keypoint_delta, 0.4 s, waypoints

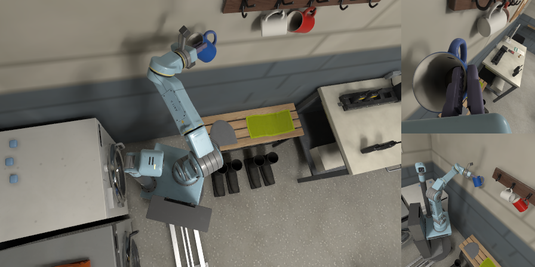R 107 718 550, 72 14 68, 64 -50 -58, 7. Base. Camera 1446, 13 95 29, 99 -14 0

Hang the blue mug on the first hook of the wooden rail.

R629458517507452498496457504 B500500500
